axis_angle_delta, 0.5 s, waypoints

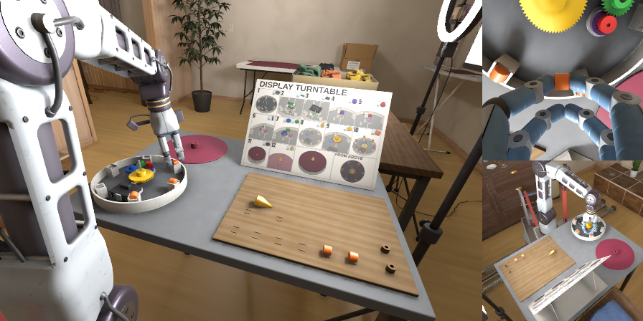R 665 187 832, 12 -10 -99, 55 83 -2, 12, tips 19 -14 146, 18 14 146, -18 8 146, -18 -4 146. Base. Camera 246 -306 1168, 75 47 -48, 55 -83 5

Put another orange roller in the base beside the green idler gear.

position: 0.5 10.4 -0.5; rotation: 0.03 -0.05 -1.00 12.5; gripper: 0.0; thumb: 0.0 0.5 -0.2; index: 0.0 -0.7 -0.3; middle: 0.0 -0.8 -0.3; ring: 0.0 0.8 -0.4
base: 0.0 0.0 0.0
